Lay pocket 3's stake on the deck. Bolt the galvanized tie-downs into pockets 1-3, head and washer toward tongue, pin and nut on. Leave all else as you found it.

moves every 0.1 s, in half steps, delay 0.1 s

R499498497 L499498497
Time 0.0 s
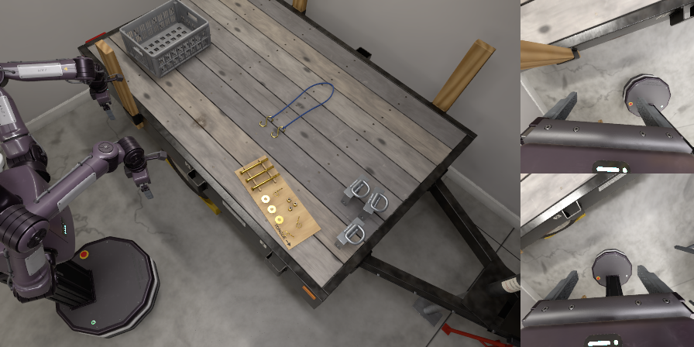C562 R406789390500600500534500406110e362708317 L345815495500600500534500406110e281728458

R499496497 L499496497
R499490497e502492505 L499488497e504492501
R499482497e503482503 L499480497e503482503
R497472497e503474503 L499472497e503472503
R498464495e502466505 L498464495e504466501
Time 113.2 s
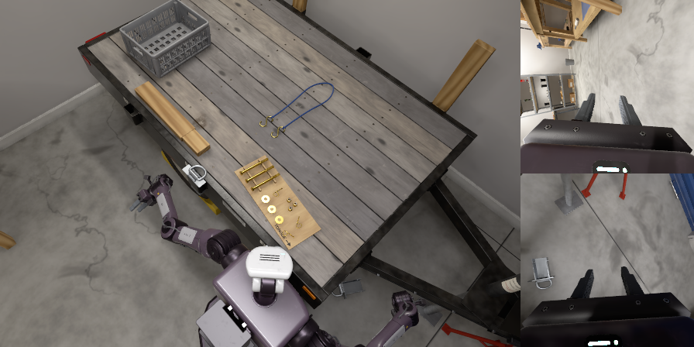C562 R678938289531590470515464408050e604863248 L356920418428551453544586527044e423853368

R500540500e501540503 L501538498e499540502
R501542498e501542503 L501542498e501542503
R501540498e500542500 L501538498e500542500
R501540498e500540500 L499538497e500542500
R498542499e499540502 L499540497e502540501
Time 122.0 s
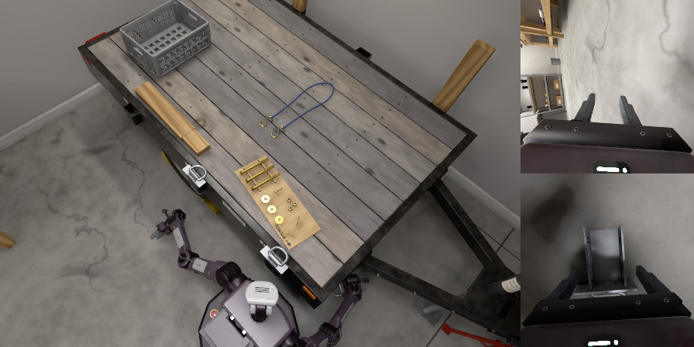C562 R656999351521598504519500402105e599974279 L356999418428551453544586527044e422963367

R508530501
R506530500
R506526502
R504520501
hold
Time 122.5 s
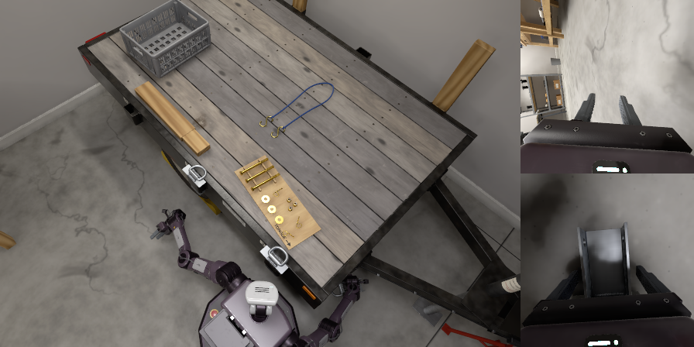C562 R657999352521598504519500402105e599972284 L356999418428551453544586527044e422963367

R500502500
hold
hold
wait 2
R498498499
R497496501
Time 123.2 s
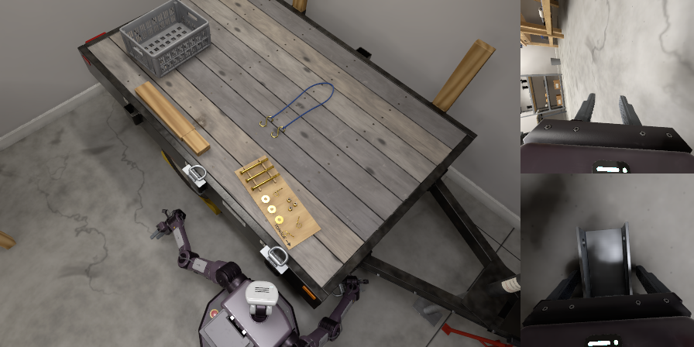C562 R657999352521598504519500402105e599971285 L356999417428551453544586527044e422963367

hold
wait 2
R500500500500500500460
R500500500500500500460
R500498500500500500460
hold
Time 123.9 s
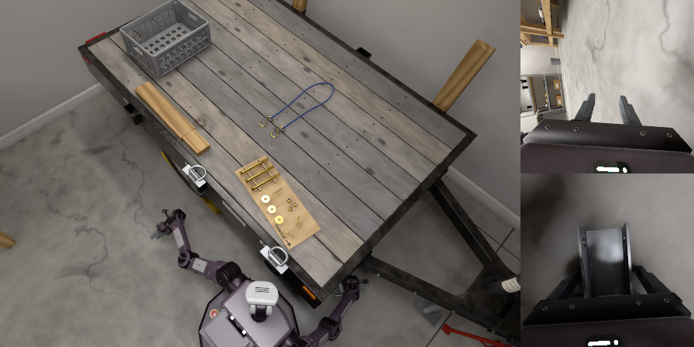C562 R657999352521598504519500402105e599971285 L356999417428551453544586527044e422963367

hold
R500498500500500500460
R500498500500500500460
R500498500500500500490
R500498500500500500490
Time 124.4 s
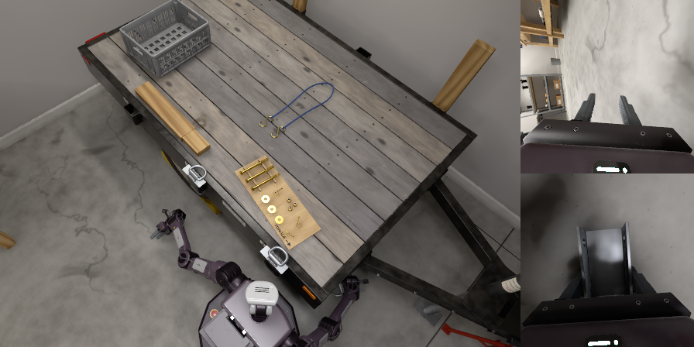C562 R657999352521598504519500402076e599971285 L356999418428551453544586527044e422963367

R500498500500500500490
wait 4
R500488500
R500474500
R501452503
R503438503e508500482
R501430503
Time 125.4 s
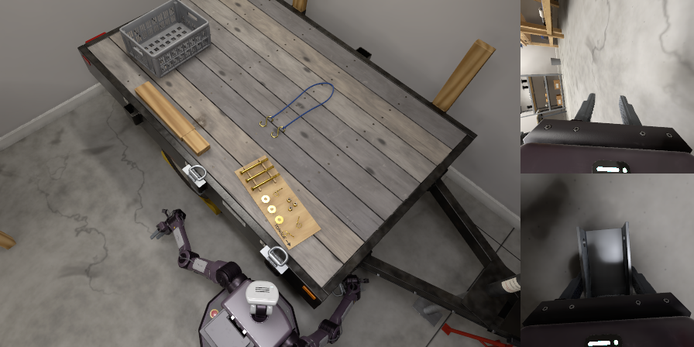C562 R657999352522598503519499402076e599972282 L356999418428551453544586527044e422963367

R502434501
R503444503
R501458503
R501472503
hold
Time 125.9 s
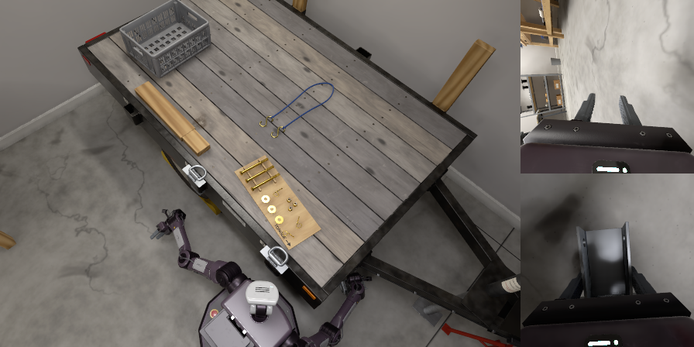C562 R657999352522598503519499402076e600973279 L356999417428551453544586527044e422963367

hold
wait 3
R499488502501500503500
hold
R500490500
hold
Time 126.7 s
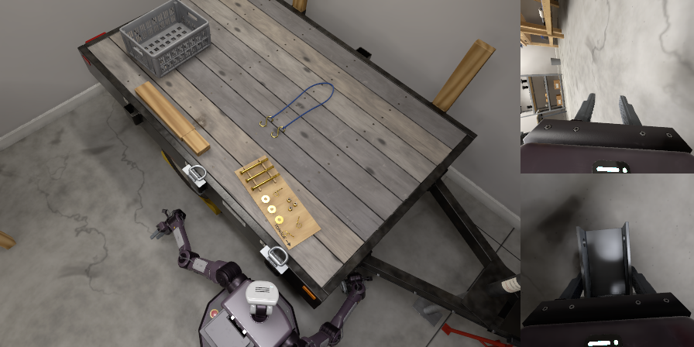C562 R657999352521598504519500402076e600973279 L356999418428551453544586527044e422963367

hold
R504490489497500501500
R507490475496500501500
R515490452494500498500
R522488431490502499500
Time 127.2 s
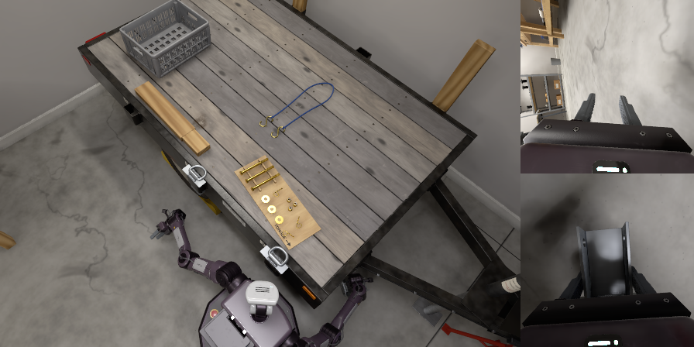C562 R659999348522598502519497402076e600973278 L356999417428551453544586527044e422963367

R529488417486502497500
R530488413486500497500
R528488412486500497500
R528486414486502497500e512498460
R528488412486502497500
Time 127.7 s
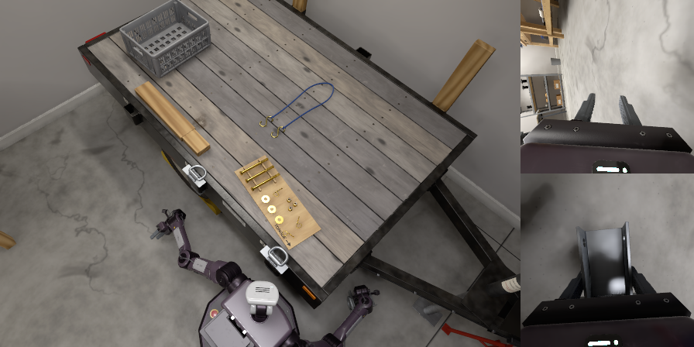C562 R666999325526596489518484403076e601976266 L356999417428551453544586527044e422963367

R531488411486502497500
R528490412484502497500
R530486415484500497500
R526488418486500497500
R524488426488502498500
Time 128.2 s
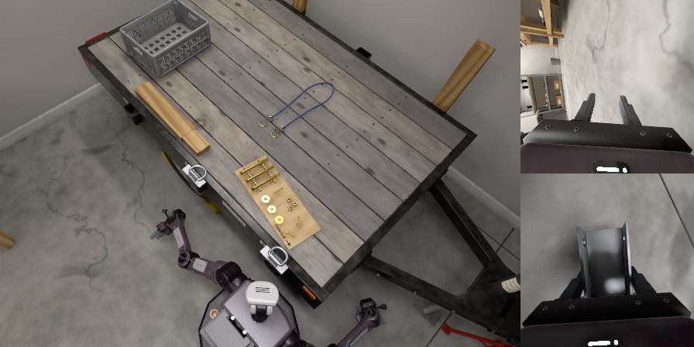C562 R675999301529593476516470406076e604975255 L356999417428551453544586527044e422963367

R517490446492502499500
R511490468494500500500
R505490487
R501490496
hold
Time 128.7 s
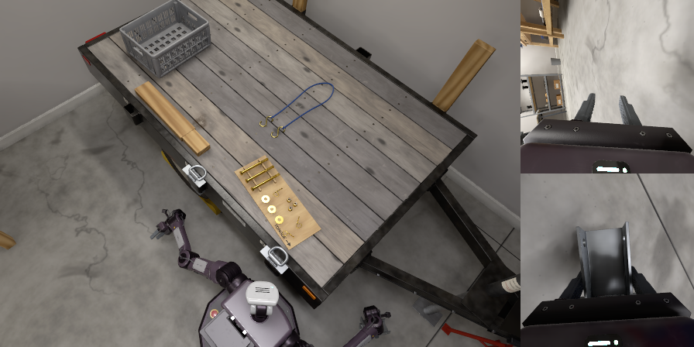C562 R678999290530591470516465408076e604974249 L356999417428551453544586527044e422963367

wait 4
R498494499
hold
hold
hold
R500488500 L498498499
R500484500e503490503 L498492499e500492500
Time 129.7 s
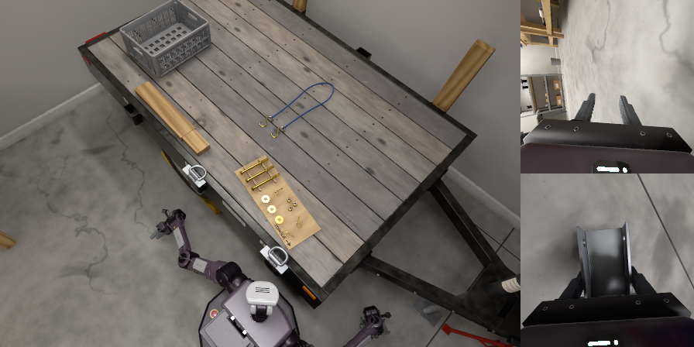C562 R678999290530591470516465408076e604974249 L356999417428551453544586527044e422963367

R499476502e503478503 L500484500e502482501
R499466502e501472503 L500474500e501474503
R499458502e501466503 L501468498e499466502
R499450502e501460504 L500460500e500460500
R500444500e501458504 L500452500e499458497
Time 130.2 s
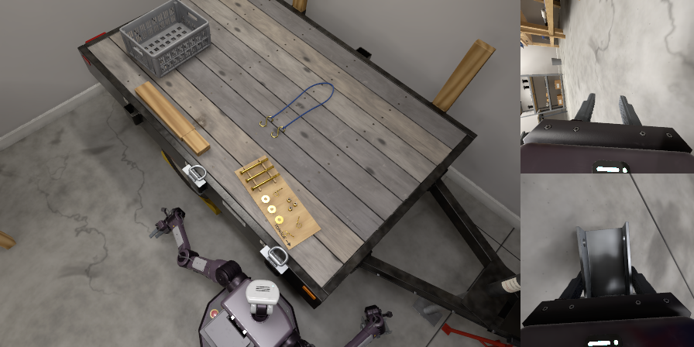C562 R678999290531591471516465408076e605968249 L356999417428551453544586527044e422957367

R498438499e499460504 L501446498e498458495
R498442499e499460504 L501450498e497458497
R499450502e501458504 L499458497e499458502
R499454502e502458505 L498460499e501458503
R500450500e501458503 L500458500e501458503
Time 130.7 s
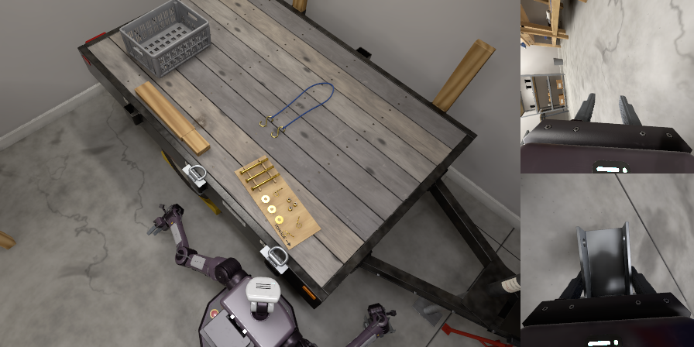C562 R678999290531591471516465408076e604956249 L356999417428551453544586527044e421945366

R498450499e501458503 L500458500e500458500
R498450499e501458503 L500458500e500458500
R500448500e501458504 L501458498e500458500
R500450500e501458504 L501460498e501458503
R497452501e501458504 L498458499e501458503
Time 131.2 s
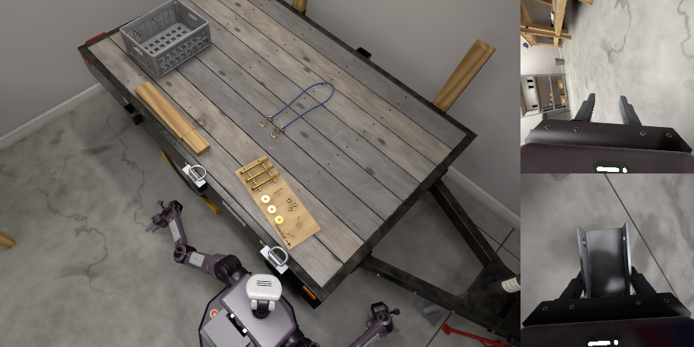C562 R679999290531591471516465408076e604944249 L356994417428551453544586527044e421934366

R497450501e501458504 L498456499e500458500
R500448500e501458504 L500456500e500458500
R500452500e503458503 L500460500e501458503
R498452499e503458503 L500460500e501460503
R498450499e501460504 L499460497e500460500
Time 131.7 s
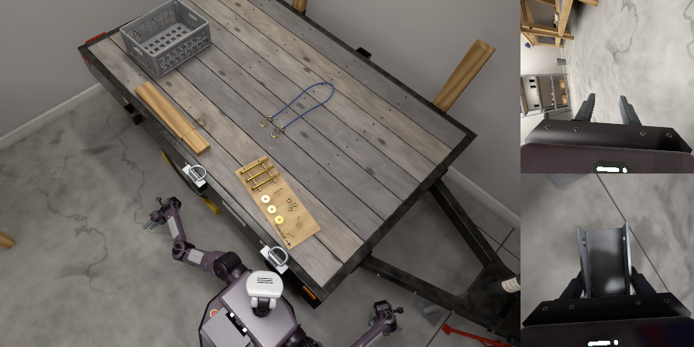C562 R678999290530591471516465408076e604932249 L356983418428551453544586527044e422922366

R499450502e501460504 L499460497e500460500
R499452502e501458504 L500460500e501458503
R500450500e501458504 L500456500e501458503
R498450499e501458503 L498456499e499458502
R498450499e501458504 L498458499e500460500
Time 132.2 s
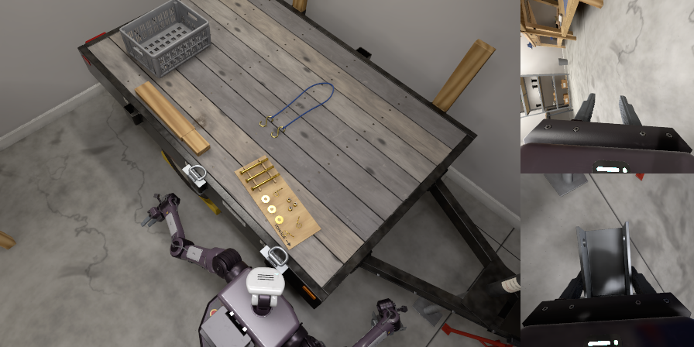C562 R678986290531591471516465408076e604919249 L356970418428551453544586527044e421908366

R498450499e501458504 L501460498e501458503
R497450501e502458505 L501460498e501458503
R499456502e503458503 L498464499e501460503
R500464500e503458503 L498472499e504460508
R498472499e501470503 L500480500e504472506
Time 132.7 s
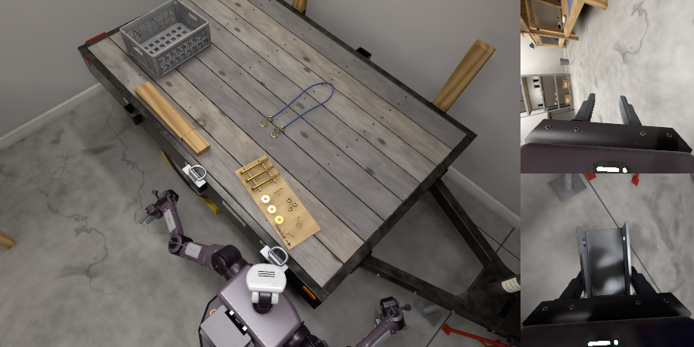C562 R679976290531591470516465408076e605909249 L356961417428551453544586527044e422898366

R498480499e501484503 L500488500e501486503
R498488499e503496503
Re503500503
hold
hold
hold
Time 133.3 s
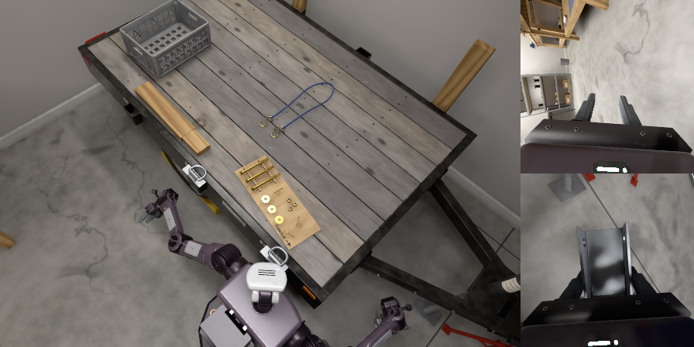C562 R678974290531591471516465408076e605905248 L356959418428551453544586527044e422895367

R499488502
R499484502e501494504 L501492498e500494500
R498476499e499486504 L501482498e500484500
R498466499e499476502 L498474499e501474503
R498458499e501466504 L498468499e501466503
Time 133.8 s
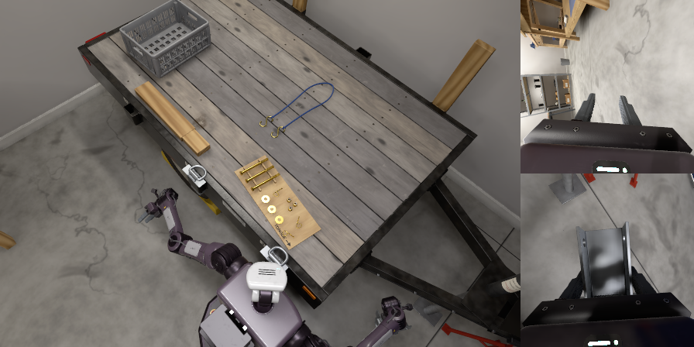C562 R679971290531591471516465408076e605903248 L356956417428551453544586527044e422893367

R498450499e502458505 L500460500e501460503
R498444499e501458504 L500452500e498458499
R500438500e500460506 L498446499e498458495
R497442501e500460506 L499450497e499458497
R498450499e501458504 L499458497e500458500
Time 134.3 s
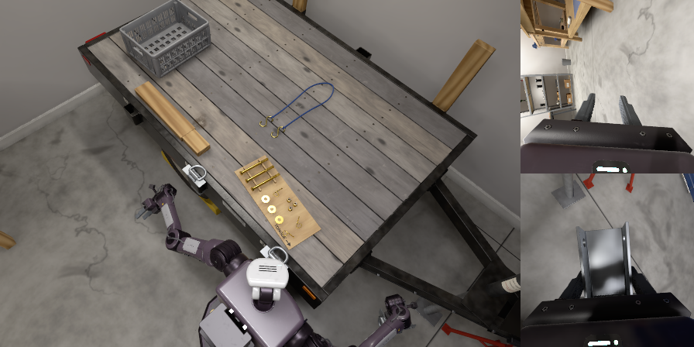C562 R679958290531591471516465408076e604893249 L356943418428551453544586527044e422882366

R498450499e501456504 L499456497e499458502
R498448499e502456505 L499456497e499458502
R500448500e502458505 L498456499e499458502
R500452500e501458504 L500460500e501460503
R498452499e501458504 L501460498e501458503
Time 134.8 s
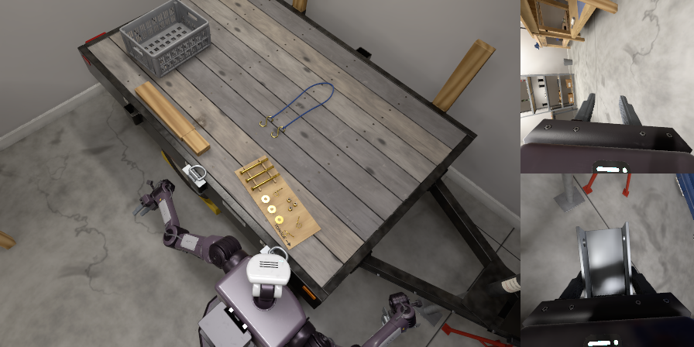C562 R679946290531591471516465408076e604881249 L356931418428551453544586527044e421870366

R496450499e501458504 L499458497e500458500
R498450499e503456503 L498458499e501458503
R498450499e502458505 L499460497e501458503
R498450499e501460504 L498458499e500460500
R497452501e502458505 L498458499e501460503
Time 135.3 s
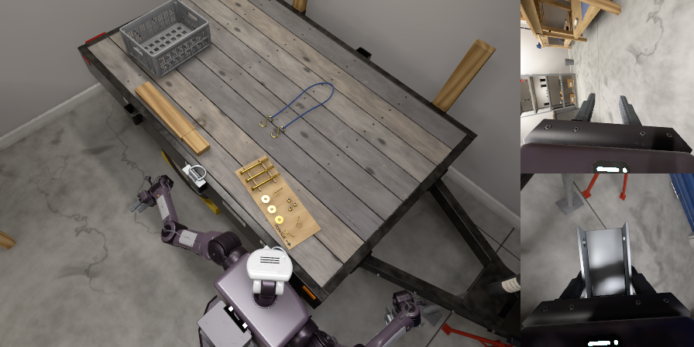C562 R679935290531591471515465408076e604869249 L356919418428551453544586527044e421858366

R498452499e502458505 L499460497e501460503
R500450500e501460504 L501458498e500460500
R500450500e501460504 L499458497e502460501
R497452501e502458505 L498460499e501458503
R498450499e502458505 L498460499e501458503
